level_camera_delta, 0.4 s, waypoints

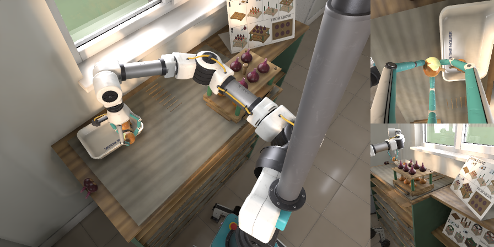R -241 856 509, 1 100 0, -7 1 100, 44, tips 0 -29 198, 25 14 199, -24 14 199. Base. Camera 969, -1 83 56, 100 1 0

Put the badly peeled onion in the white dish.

R442507549500445501485t500512497i484490495m517490495 B500500500
